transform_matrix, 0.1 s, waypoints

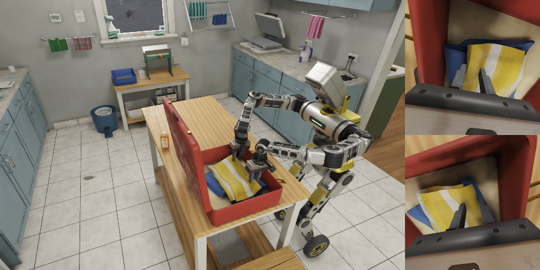R 546 -94 918, 11 0 -99, -99 0 -11, 31. L 548 90 918, 11 0 -99, 99 1 11, 30. Base. Camera 1133 848 1818, -31 -77 -56, -93 37 -1
right matrix: 0.004 -0.994 0.106 0.546 -1.000 -0.004 0.002 -0.094 -0.002 -0.106 -0.994 0.918; gripper: 0.031
left matrix: -0.005 0.994 0.109 0.548 1.000 0.005 -0.001 0.090 -0.001 0.109 -0.994 0.918; gripper: 0.030
base: 0.000 0.000 0.000

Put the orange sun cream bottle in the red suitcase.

right matrix: 0.003 -0.988 0.153 0.538 -1.000 -0.003 0.003 -0.094 -0.003 -0.153 -0.988 0.945
left matrix: -0.005 0.988 0.156 0.540 1.000 0.005 0.002 0.090 0.001 0.156 -0.988 0.945
